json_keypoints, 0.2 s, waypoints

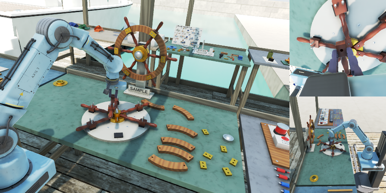R 596 -145 127, 11 12 -99, 40 -91 -7, 21. Base. Camera -250 -608 651, 84 26 -48, 34 -94 8
{"arm": {"points": [583.0, -160.2, 245.0, 587.8, -126.7, 128.1, 604.1, -164.1, 125.2]}, "base": [0.0, 0.0, 0.000]}

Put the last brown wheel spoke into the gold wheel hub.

{"arm": {"points": [538.2, -205.7, 238.9, 543.8, -179.5, 121.5, 553.1, -197.0, 119.7]}, "base": [0.0, 0.1, 0.000]}
